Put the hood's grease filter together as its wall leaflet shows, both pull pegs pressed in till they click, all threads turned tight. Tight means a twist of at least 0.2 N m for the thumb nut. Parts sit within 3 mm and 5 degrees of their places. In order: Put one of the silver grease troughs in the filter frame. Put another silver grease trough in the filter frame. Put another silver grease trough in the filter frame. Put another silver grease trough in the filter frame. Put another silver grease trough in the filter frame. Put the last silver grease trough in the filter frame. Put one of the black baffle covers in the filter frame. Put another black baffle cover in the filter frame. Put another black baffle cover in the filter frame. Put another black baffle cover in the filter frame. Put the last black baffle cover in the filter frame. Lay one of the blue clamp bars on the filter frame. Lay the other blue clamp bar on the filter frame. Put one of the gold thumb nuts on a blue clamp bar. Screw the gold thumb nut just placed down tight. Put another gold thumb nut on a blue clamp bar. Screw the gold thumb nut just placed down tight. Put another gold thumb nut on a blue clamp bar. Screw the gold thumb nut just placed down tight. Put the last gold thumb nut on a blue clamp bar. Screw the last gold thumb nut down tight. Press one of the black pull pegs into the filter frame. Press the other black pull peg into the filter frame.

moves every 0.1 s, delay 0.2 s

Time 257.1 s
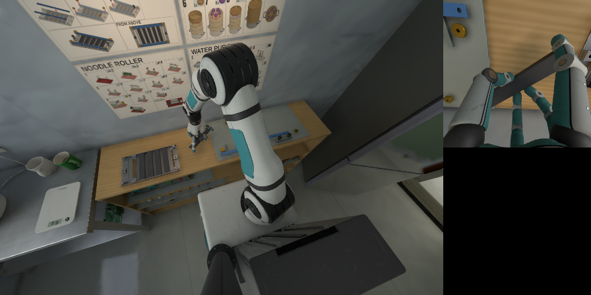C560 R466688374501600500416500554028t500477647i590471645m512518646r487518646l408470644e507548318

R439500472500484501500m495493496r505494496l502500501
R439500472499483501500
R439501472499483501500
R439500472500484501500m497492496r503492496
R439500472500484501500
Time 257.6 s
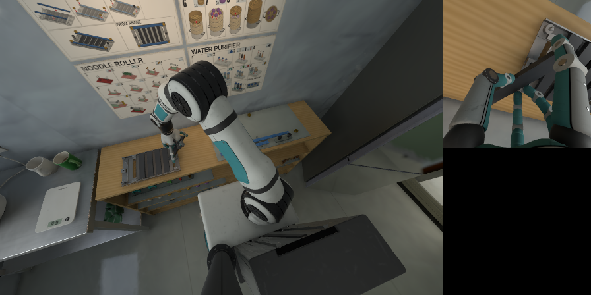C560 R432688359500600500403500526025t500480646i590471645m511518646r489518646l410471645e491554312

R440500472500484501500
R440501472500484501500m498491496r501491496
R439500472500483501500
R440500472500484501500
R447500475500486501500
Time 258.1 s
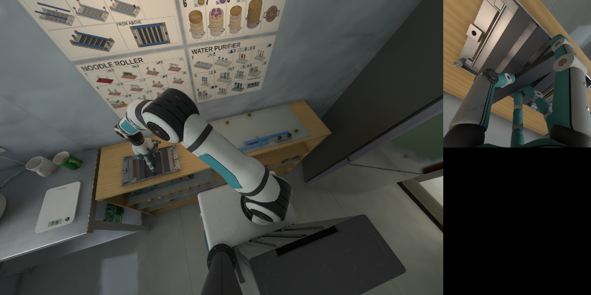C560 R399689345500600500400500496025t500480646i590471645m511518646r489518646l411471645e475566306

R456500479500488501500
R469499485500491501500t500508496m499490496r501490496
R481499490500494501500
R491499495
hold
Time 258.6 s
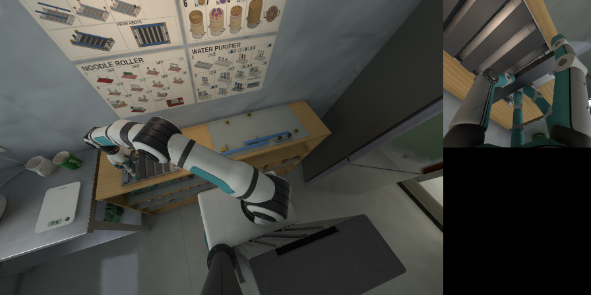C560 R374690334500600500404500472025t500479646i590471645m511518646r489518646l411471645e462584301

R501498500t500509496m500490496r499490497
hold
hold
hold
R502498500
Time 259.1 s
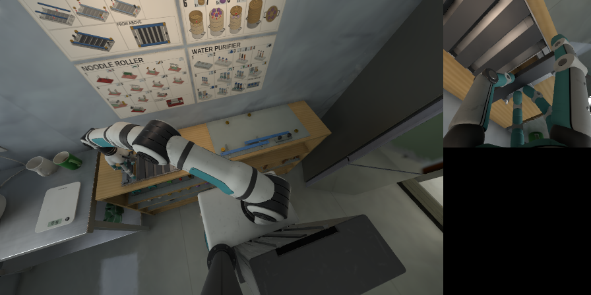C560 R373690334500600500404500472025t500479646i590471645m510517646r489517646l411471645e461585301

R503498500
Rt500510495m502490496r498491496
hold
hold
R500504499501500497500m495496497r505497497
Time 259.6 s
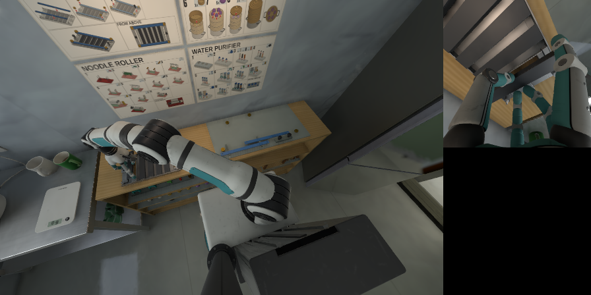C560 R374690334500600500404500472025t500478646i590471645m511517646r488517646l411471645e461584301

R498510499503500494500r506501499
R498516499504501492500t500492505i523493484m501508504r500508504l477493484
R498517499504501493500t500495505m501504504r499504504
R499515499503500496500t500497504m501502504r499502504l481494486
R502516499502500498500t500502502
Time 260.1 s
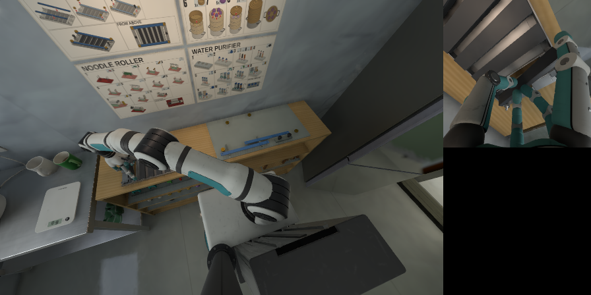C560 R372695334509599505404510473014t500483645i605466635m509510642r492511643l395466636e457596300

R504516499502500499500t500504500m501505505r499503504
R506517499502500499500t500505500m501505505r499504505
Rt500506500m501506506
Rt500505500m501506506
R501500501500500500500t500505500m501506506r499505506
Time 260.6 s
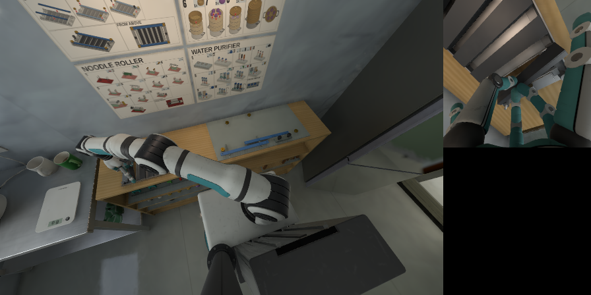C560 R370695335509599509404511473003t500487647i612464629m506503641r493505641l388463629e456598299

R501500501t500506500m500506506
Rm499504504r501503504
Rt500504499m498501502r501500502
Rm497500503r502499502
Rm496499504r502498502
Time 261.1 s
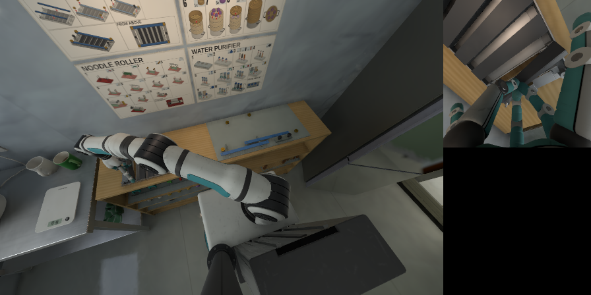C560 R370694335508599509404510473000t500493648i612464629m506504645r494507645l388463629e456597299

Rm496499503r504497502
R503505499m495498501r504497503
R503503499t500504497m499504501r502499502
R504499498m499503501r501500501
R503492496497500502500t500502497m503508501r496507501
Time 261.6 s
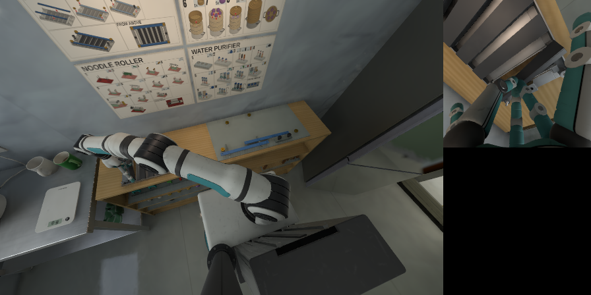C560 R370693335508599509404510473000t500489650i612464629m506499649r495503649l388463629e456597299

R501483494495500505500t500498497m502507497r497506496
R500479494494500506500t500493499m502508496r495510499
R500483494494500505500t500490499m506514500r493512500
R501491496t500489500m507515501r494510500
R501496498t500490500m508514501r494509499
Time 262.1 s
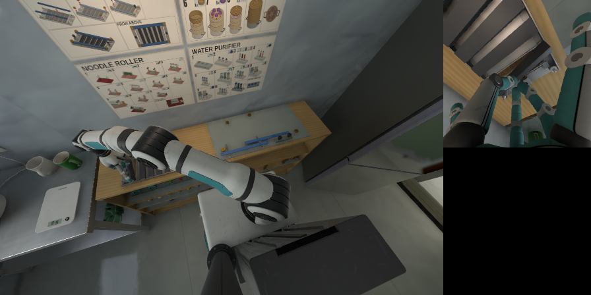C560 R370687332502600502404502473009t500485647i612464629m507505645r491510647l388463629e459589299

Rt500494500
Rm502504500r498504500
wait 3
R501499498
hold
hold
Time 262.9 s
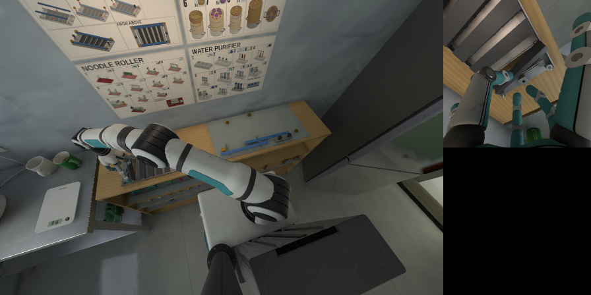C560 R370686331501600500404501473036t500474647i612464629m515521647r485521647l388463629e460587299

hold
R503505500499496500500
R503512500497491499500
R503519501496487499500
R504522501496485499500
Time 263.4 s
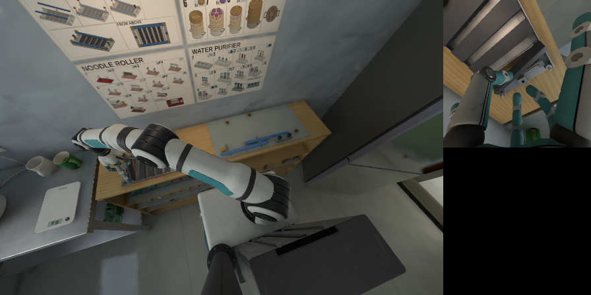C560 R370687331501600500404501471036t500474647i612464629m515521647r485521647l388463629e460588299

R504520500498489499500
R502515500499495500500
R501512500
R502511500
R502509499
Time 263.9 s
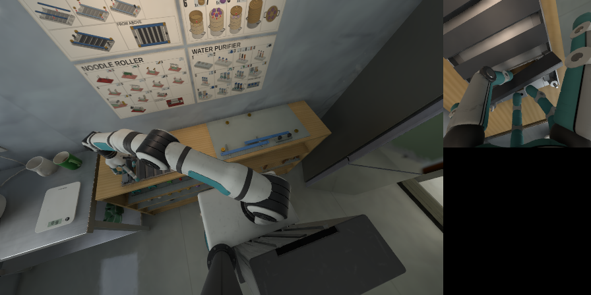C560 R371698331503600495412500453036t500474647i612464629m515521647r485521647l388463629e458596301

R502505499
R502503499
hold
hold
Rt500503500m498497500r501498501
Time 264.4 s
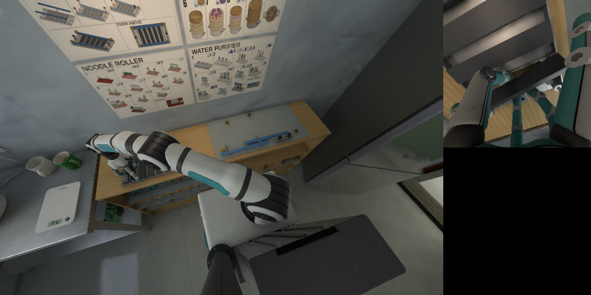C560 R370701332503600495412500453035t500474647i612464629m515521647r485520646l388463629e457599302

R503503500t500505500m497496500r502497501
Rt500505500m497496500
Rt500505500m497496500r502497501
R504502499t500505500m497496500r502497501
Rt500505500m497496500r502497501
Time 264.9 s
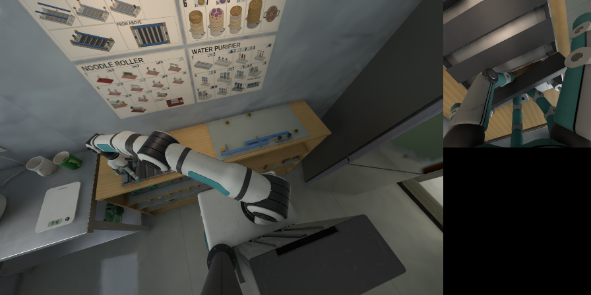C560 R370701332502600495412500452026t500479647i612464629m512517647r488517646l388463629e457599302

Rt500505500m497495500r502497501
Rt500505500m497495500r502497501
Rt500505500m496495500r502497501
Rt500505499m496495499r502496500
Rt500500499m499499499r503495500
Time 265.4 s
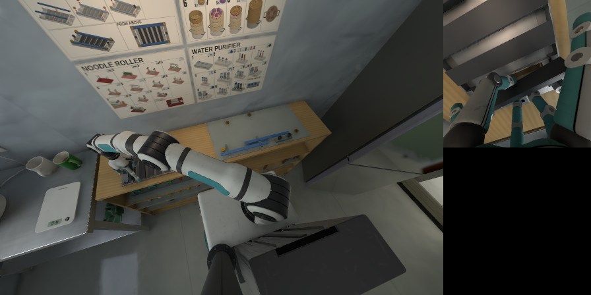C560 R371702332503600494412500453011t500486647i612464629m508511647r492511647l388463629e457599302

Rr504495499
Rt500504498m497496498r502498498
Rt500509497i497501503m495494497r503497497l503501503
Ri496501504l506502505
R502499500t500507497i494502505r503497497
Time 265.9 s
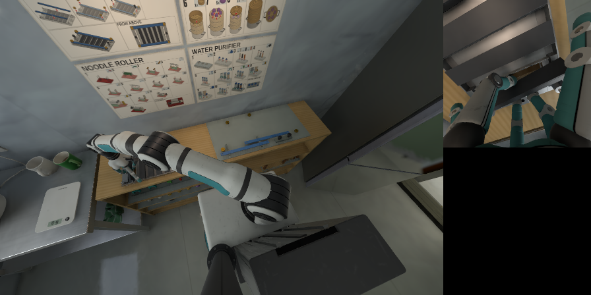C560 R371702332503600494412500453007t500487647i612464629m507509647r494508647l388463629e457599302

R503500500t500507496i494502505m496494496r504496496l506502505
R503500500t500508496i495502504m495493496r504495496l506502505
R503500500t500508495i494502505m495493495r505494495l506502505
R503499500t500509495i494502504m495492495r506493495l506502504
Rt500510494i494502504
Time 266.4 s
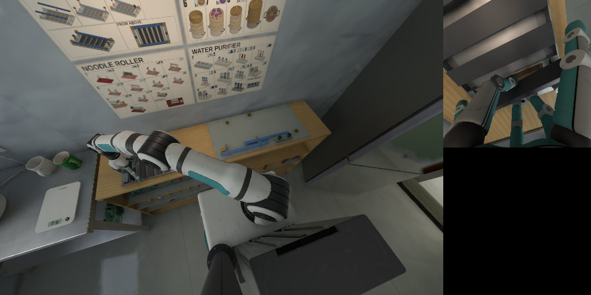C560 R371702332503600494412500453005t500489647i605466636m506509647r493508646l395466636e457598302

Rm495491495r507492494l504501502
Ri495502503l506502503
Rt500510494i494502503l506502504
Rl507502504
Ri495501502
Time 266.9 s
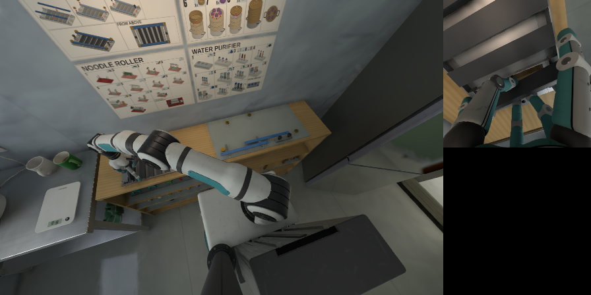C560 R372702332503600494412500453005t500489646i596469642m506508646r493508646l403469641e458598302

Ri496501502l505501503
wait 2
R502498499m495492495l504501502
R502496499
R502492499
R502488499
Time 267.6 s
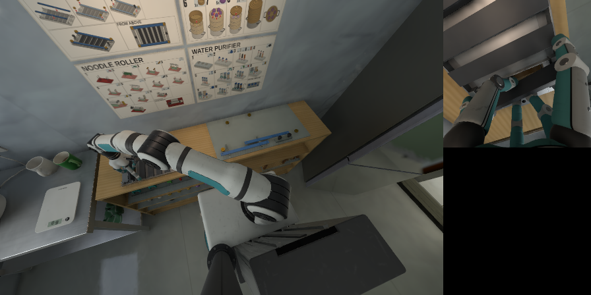C560 R372701332503600495412500452005t500489646i590471645m506508646r493508646l404469642e458597302

R502483500i499500500l504501502
R503480501
R504482500
R503486500t499510494l502501501
R502492500
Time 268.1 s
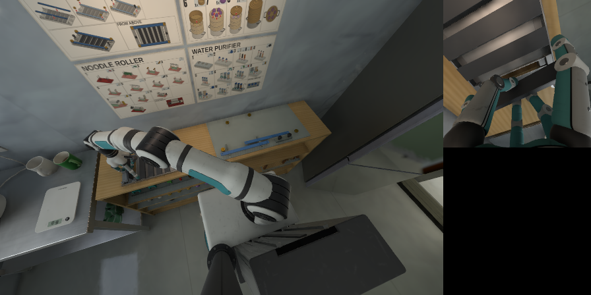C560 R372694332503600495412500453005t500489646i589471645m506508647r493508646l409470644e459591302

hold
hold
hold
R507496501501502500500
R515494504502505500500
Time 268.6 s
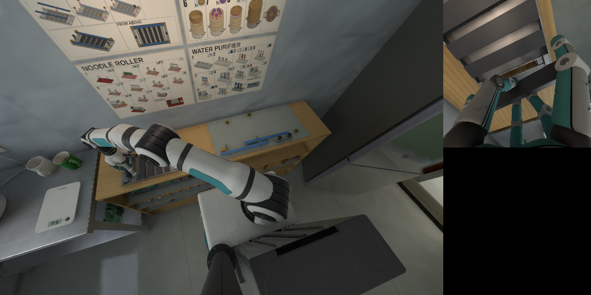C560 R373692332503600494412500453005t500489646i589471645m506508647r493508646l410471645e459591302

R525490508503508501500
R535489511504510501500
R544490513504509499500
R549493515503507497500
R552496516503503495500
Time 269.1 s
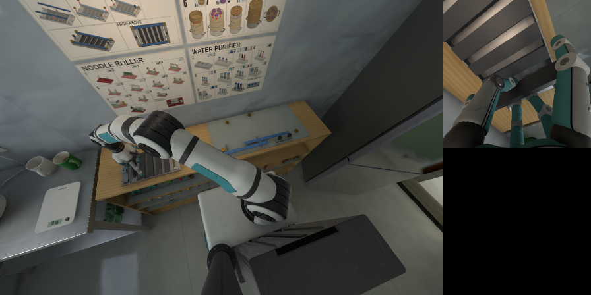C560 R385689337502600499407502464005t500489646i589471645m506508647r493508646l410471645e465578302

R553498516503501493500
R554498515502500492500
R554498516502500492500t499510494r508492494l501500500
R555499516503500492500t499510494
R554500515503500492500t499510494
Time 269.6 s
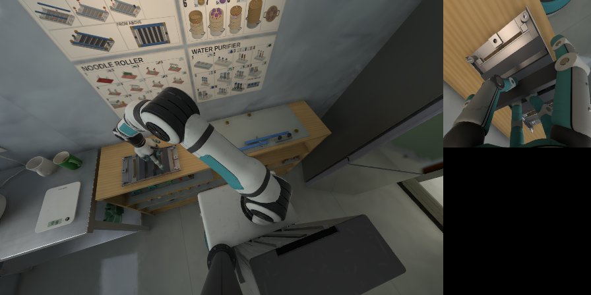C560 R415687346513599504406514469005t500489646i589471645m506508647r493508646l410471645e478562305

R552501515502500492500t499511494
R549503514502500492500t499511493
R547506513503500492500t499511494r507492493
R544508513503500491500t499511494
R542510512503500491500t499510494
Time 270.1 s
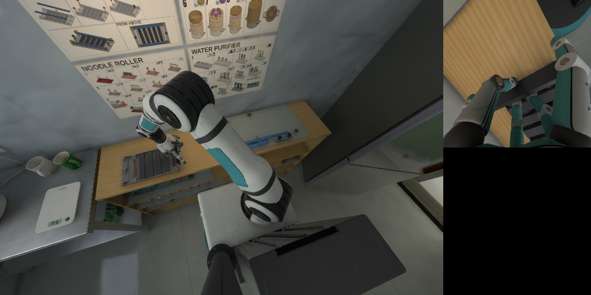C560 R443689354527596508409528469005t500489646i589471645m506508647r493508647l411471645e485556308

R542511512503500491500t499510493
R540510511503500491500t499510493m495493495
R537508510503500492500t498510494
R528506507503500494500t498511495
R518504505502500496500t498510495
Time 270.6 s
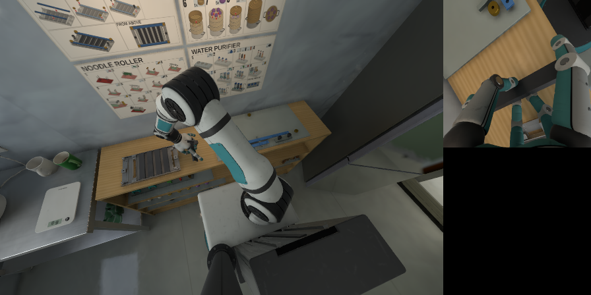C560 R463694359541591512414542471005t500489646i589471645m506508646r493508646l411471645e487557312

R509502502t498510494
Rt498510494
Rt498510494
Rt498510494
Rt498510494
R501502499t498510494r508491493
R501506499t498510494
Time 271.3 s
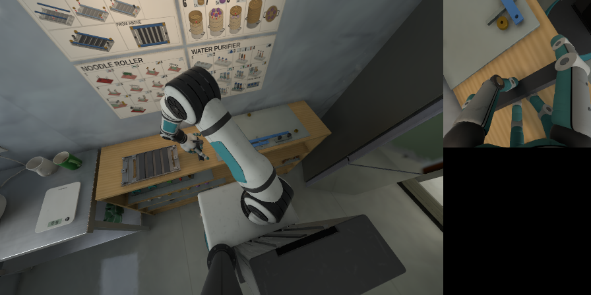C560 R469696362545588514416547472005t500490646i589471645m506508646r493508646l411471645e487558314

R501511500t498510494
R500514500t498510494
R501514500t498510494
R501511499t498510494
R501506499t498510494
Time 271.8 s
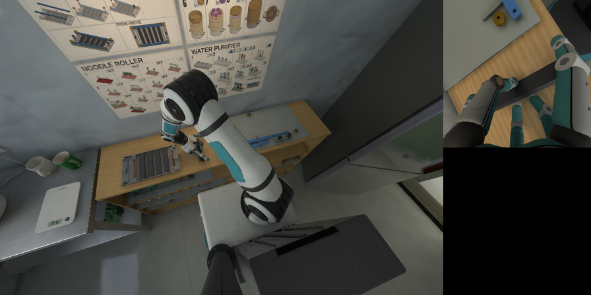C560 R469702362545588514416547472005t500490646i589471645m506508646r493508646l411471645e485562316

R501503499t498510494
Rt498510494
R501500500t498510494m495493496r508492494
Rt498510494
Rt498510494
Rt499508495m496495497r506494495
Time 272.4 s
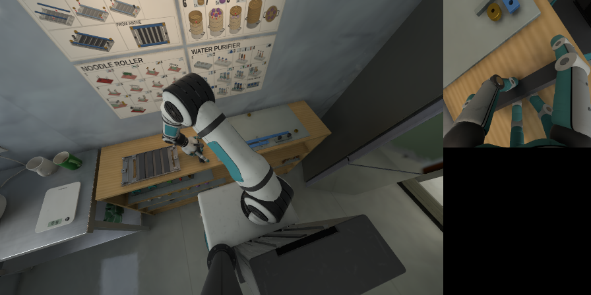C560 R469704362545588514416547472005t500489646i589471645m506508646r494508646l411471645e484563317

R501499500t500503499m499498499r502498499
R501498500t500499500m500501500r500501500
R500498499
R500498498t500501500m500499500r500500499
R498497498t500501500m500500499
R497497498t500499500i502500499m501501500r500501500l498500499
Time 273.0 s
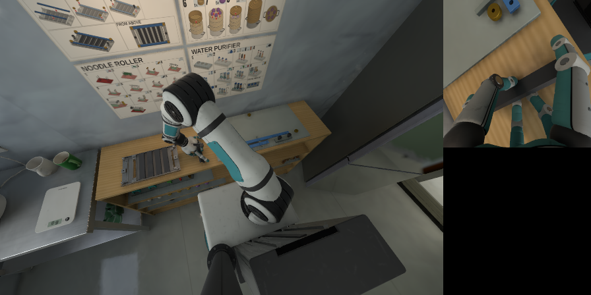C560 R469704361545588514416547472008t500488647i589471645m507509647r493509647l411471645e484563317

R496497498t500495499m502504500r497504500
R496498498t500498499i508498496m500501500r499501500l492498496
R495498497t500497500i512496493m502503500r498503500l489496494
R495498497i515495491l485495491
R495498497t500495500i513495491m503505500r497505500l487495491
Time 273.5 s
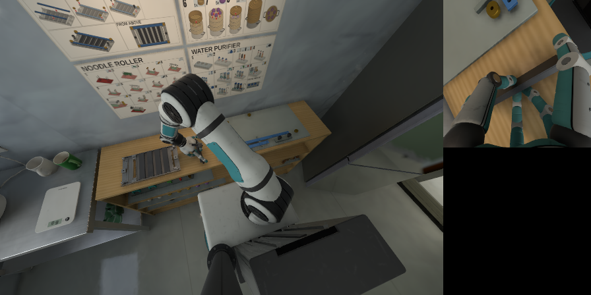C560 R467703361545588514416547472013t500485646i594470643m508511647r491511646l406470643e483563316

R495498497t500492500i510497492m505507500r496507500l490497492
R494499497t500490500i507498494m506508500r494508500l493498494
R494499498r495507500
R495499498i503499498m503504500l497499497
R497499498
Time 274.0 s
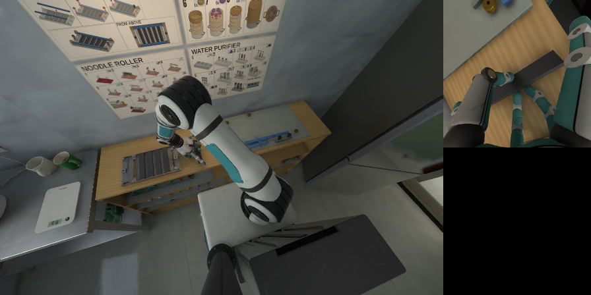C560 R463703359545588514416547472032t500475647i610464631m514519646r486519646l390464631e482564315

R499499498
hold
hold
R501497500500500503500
R502495500499500506500
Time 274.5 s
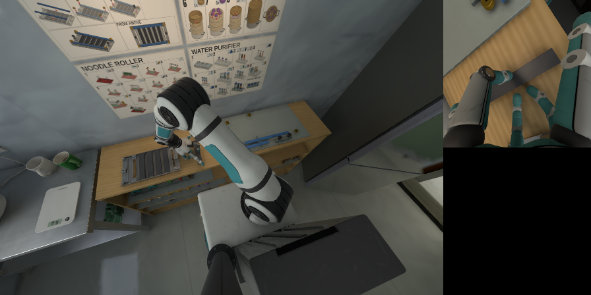C560 R461703359545588514416547472038t500473647i613464629m516522646r484522646l388464629e481564314

R503492500497500510500
R502490500495500513500
R504490500495500515500
R505492501495500516500
R507494502495500516500
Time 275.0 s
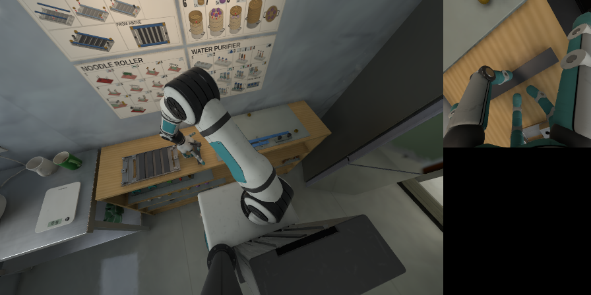C560 R462700359527596509409529470038t500473647i613464630m516522646r484522646l388464629e489556314

R508497503495501515500
R508501502495501513500
R507505502496501510500
R505510501498501506500
R503514500
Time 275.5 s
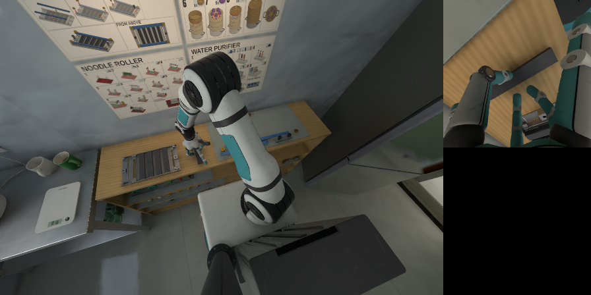C560 R464699360504600501405504469038t500473647i613464630m516522646r484522646l388464629e498552316

R501512499
R501508499
hold
hold
hold
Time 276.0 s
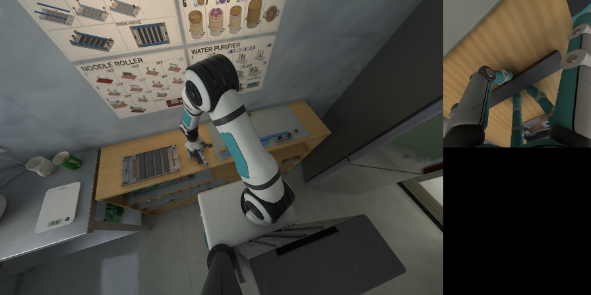C560 R464705360501600500405501470038t500473647i613464630m516522646r484522646l388464629e498555320

Rt500502500m499499500r500499500
Rt500505500m497496500r502497500
hold
Rt500505500m497496500r503497500
R501500500t500500499m501500500r503497500
Rt500504498m498497498r501498499
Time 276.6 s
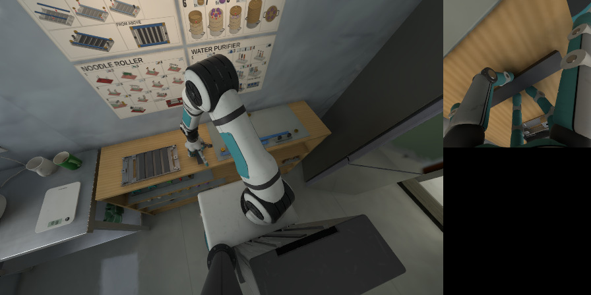C560 R464705360501600500405501470032t500476647i613464630m514520647r486520647l388464629e498555320

Rt500508496i498501502m496494496r502496497l503501503
Rt500512494i494502505m494491495r504493496l505502505
R501499499i493502506l506502505
R501496499t500511495i494502505l506502505
R501492499i494502505l506502505
R501484500i494502505l506502505
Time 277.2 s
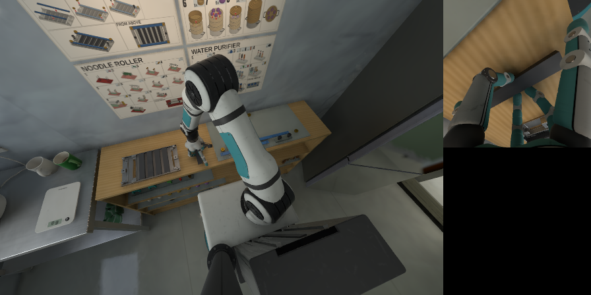C560 R464705360501600500405501470030t500478646i606466635m513519646r487519646l394466635e498554320

R500477499i494502504l506502504
R498469498i497501502l506502504
R493466497m496491496l506502504
R482471494i497501502r503492496l506502504
R469479490
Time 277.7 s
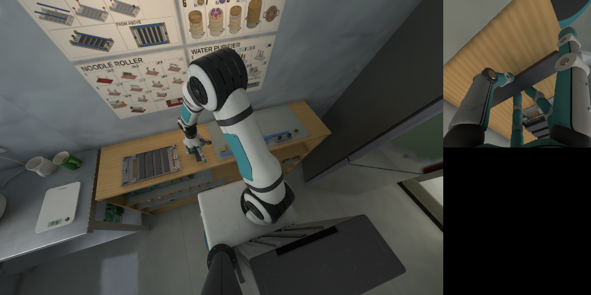C560 R463692360500600500405500470030t500478646i600468640m513519646r487519646l402468641e502547313

R455489486
R445496483
R440500480
R438501480500501501500
R437502480
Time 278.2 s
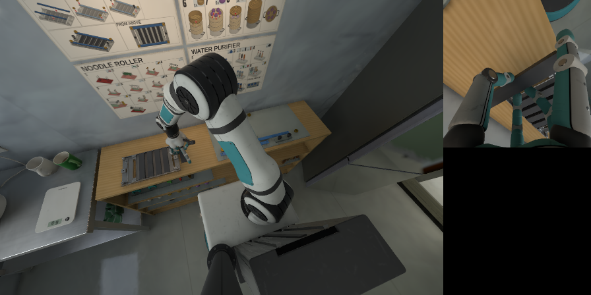C560 R441687354501600500405501470029t500478646i597469642m513519646r487519645l406470644e495549309

R437502480i499500500m497491497r502493497
R438502480
R438502480
R438502480i497501501m497491496
R439502480500501501500
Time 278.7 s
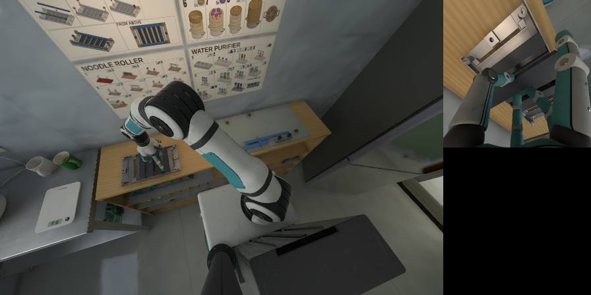C560 R407688344501600500404501471029t500477646i595469642m513519646r487519645l406470644e479561305

R446501482i496501502
R454501485i496501502
R468500489
R481500493
R492498497
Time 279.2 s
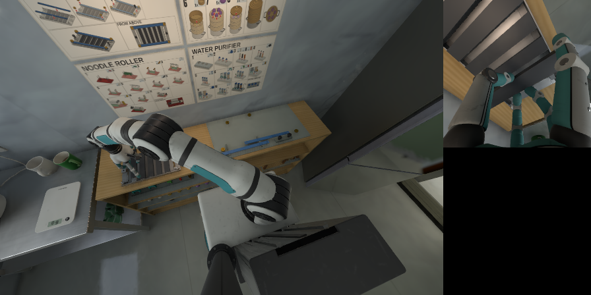C560 R376690334501600500404501472029t500477646i590471645m513519646r487519645l406470644e462583301

R498498499
hold
hold
R500504499501500498500m498490496
R499509500503501495500
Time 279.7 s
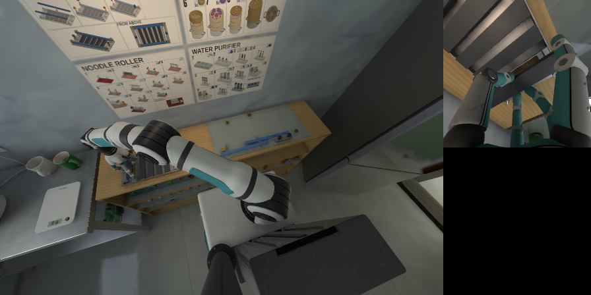C560 R374690334501600500404501472029t500477646i589471645m513519646r487519645l406470644e461585301

R498516500504501493500
R498518500504501493500
R499515499503501495500
R501509499
R502505499502500501500
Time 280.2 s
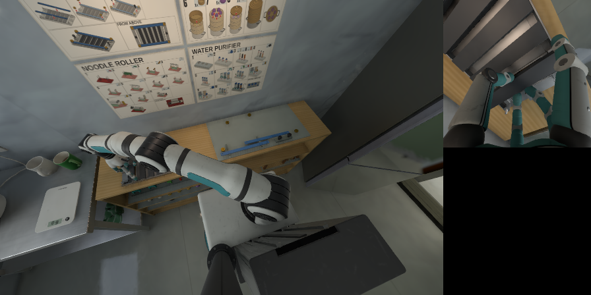C560 R373697334511599505404512474029t500477646i589471645m513518646r487519645l406470644e457597300

R502503499503499501500r501493498
R504500499502497501500
R505499500500496501500
R505499500500497504500
R503500498500499506500
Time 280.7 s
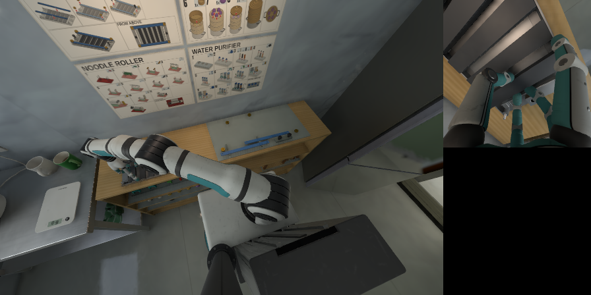C560 R373700334510599508405512471029t500477646i589471645m513518646r486518646l406470644e457597299

R500500495501500503500
R499502494501501497500
R499503496499501495500
R500502498497501496500
R504500499498502498500
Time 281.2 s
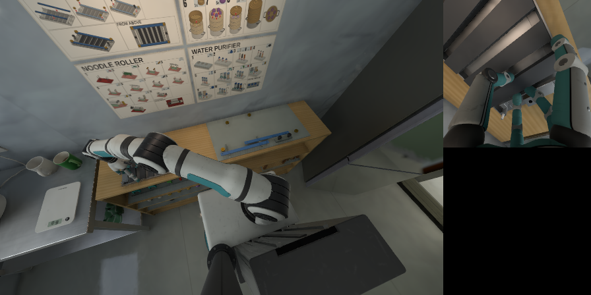C560 R373701333510599508405512471029t500477647i589471645m513518646r486518646l406470644e456598298

R507500500499504500500
R506501501498503504500
R503501501496501506500
R502500502496499504500
R501500502t500509496m499493497r501494498
